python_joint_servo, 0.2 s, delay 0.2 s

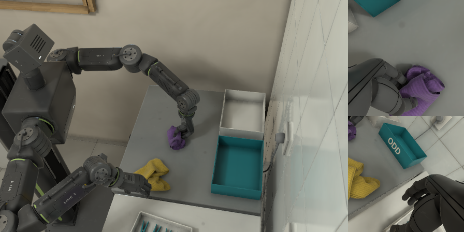R joints 98 92 -89 133 75 -66 36, 419 -322 131, 0 0 -100, 99 15 0, 44, tips 12 11 104, 18 67 105, 3 68 106, -10 68 102, -23 70 92. L joints 97 1 -115 50 119 -79 47, 550 -15 35, -70 -7 -71, -72 -3 70, 10, tips 14 -28 104, 18 -51 106, 4 -50 105, -11 -47 103, -23 -47 92. Torso joints 658. Base. Camera 617 -899 1160, -5 66 -75, 100 1 -6
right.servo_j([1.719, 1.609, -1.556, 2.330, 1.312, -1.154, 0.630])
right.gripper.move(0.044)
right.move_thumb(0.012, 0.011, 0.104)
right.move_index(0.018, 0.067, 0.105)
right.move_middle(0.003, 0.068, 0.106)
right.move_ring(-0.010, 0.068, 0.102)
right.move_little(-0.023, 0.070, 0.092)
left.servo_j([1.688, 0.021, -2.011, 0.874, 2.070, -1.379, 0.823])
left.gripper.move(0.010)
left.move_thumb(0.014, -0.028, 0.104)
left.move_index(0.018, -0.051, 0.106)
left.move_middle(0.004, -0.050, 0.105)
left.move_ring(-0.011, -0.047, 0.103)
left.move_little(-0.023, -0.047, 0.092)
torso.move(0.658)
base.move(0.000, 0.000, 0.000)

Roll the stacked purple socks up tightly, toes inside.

right.servo_j([1.719, 1.607, -1.555, 2.328, 1.315, -1.155, 0.628])
left.servo_j([1.815, 0.093, -2.122, 1.203, 1.869, -1.087, 1.081])
left.gripper.move(0.016)
left.move_thumb(0.013, -0.023, 0.105)
left.move_index(0.018, -0.056, 0.105)
left.move_middle(0.003, -0.056, 0.105)
left.move_ring(-0.010, -0.056, 0.102)
left.move_little(-0.023, -0.058, 0.092)
